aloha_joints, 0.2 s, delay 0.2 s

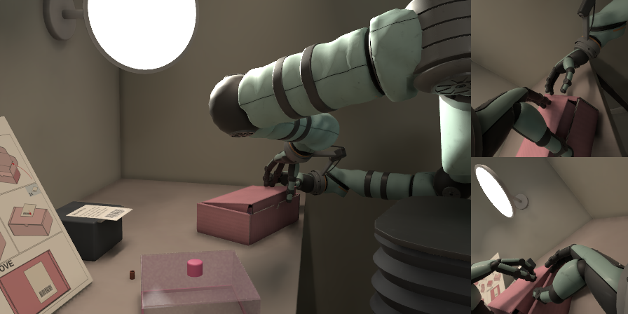R joints 16 26 -1 80 136 -66 11, 499 -192 858, -7 100 -3, 100 7 5, 39, tips 12 13 105, 18 65 105, 3 65 105. L joints 82 16 -84 96 49 -83 100, 464 -129 861, 19 0 -98, -84 52 -17, 78, tips 11 6 104, 19 -83 106, 4 -85 105. Torso joints 236. Base. Camera -13 806 1120, 53 -83 -17, -84 -54 3
[1.424, 0.286, -1.469, 1.669, 0.854, -1.442, 1.750, 0.96, 0.011, 0.006, 0.104, 0.019, -0.083, 0.106, 0.004, -0.085, 0.105, 0.272, 0.455, -0.021, 1.390, 2.377, -1.143, 0.194, 0.48, 0.012, 0.013, 0.105, 0.018, 0.065, 0.105, 0.003, 0.065, 0.105, 0.236, 0.000, 0.000, 0.000]

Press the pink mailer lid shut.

[1.395, 0.274, -1.493, 1.670, 0.796, -1.442, 1.768, 0.94, 0.013, 0.006, 0.104, 0.018, -0.078, 0.107, 0.004, -0.086, 0.105, 0.267, 0.466, -0.025, 1.396, 2.373, -1.142, 0.208, 0.47, 0.012, 0.013, 0.105, 0.018, 0.065, 0.105, 0.000, 0.064, 0.105, 0.236, 0.000, 0.000, 0.000]
